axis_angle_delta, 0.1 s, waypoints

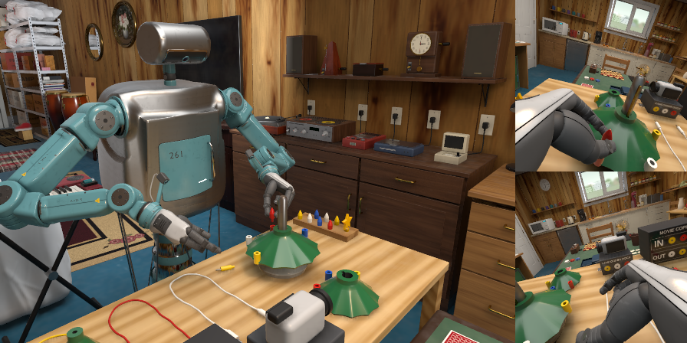R 477 -186 931, 31 76 -57, 93 -37 0, 44, tips 15 6 125, 15 87 126, 6 44 74. L 469 44 931, 28 -77 -58, -94 -35 0, 3, tips 15 -33 124, 16 -58 125, 7 -44 63. Base. Camera 1116 -676 1345, -67 68 -29, 72 70 -2

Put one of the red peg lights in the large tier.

right position: 0.0 0.1 0.0; rotation: 0.00 -0.05 -1.00 0.4; gripper: 4.3; thumb: 0.0 0.0 0.0; index: 0.0 0.0 0.0; middle: 0.0 0.0 0.1
left position: -0.1 0.0 -0.5; rotation: -0.06 0.16 0.99 0.5; gripper: 0.0; thumb: 0.2 -1.4 -0.4; index: 0.2 1.2 -0.4; middle: 0.0 0.0 0.0
base: 0.0 0.0 0.0
